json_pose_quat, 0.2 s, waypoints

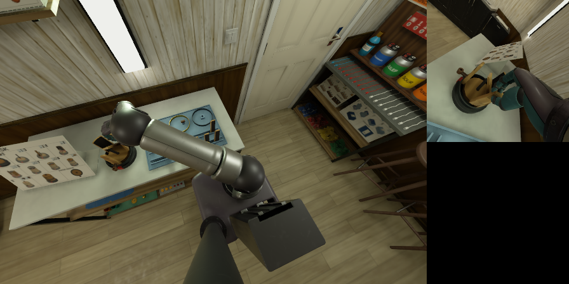R 528 511 214, 8 17 -98, 0 98 18, 7, tips 15 35 125, 24 56 126, 7 58 126, -10 42 57, -22 42 52. Base. Camera 1 135 918, 41 -15 -90, -35 -94 0
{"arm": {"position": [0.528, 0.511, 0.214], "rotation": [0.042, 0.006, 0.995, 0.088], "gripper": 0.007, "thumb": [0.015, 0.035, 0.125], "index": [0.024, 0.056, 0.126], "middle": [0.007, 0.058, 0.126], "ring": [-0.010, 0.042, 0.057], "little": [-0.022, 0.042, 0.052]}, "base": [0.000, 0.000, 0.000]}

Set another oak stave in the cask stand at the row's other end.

{"arm": {"position": [0.526, 0.510, 0.214], "rotation": [0.056, 0.009, 0.995, 0.086], "gripper": 0.000, "thumb": [0.016, 0.042, 0.123], "index": [0.023, 0.052, 0.124], "middle": [0.006, 0.055, 0.124], "little": [-0.021, 0.042, 0.052]}}
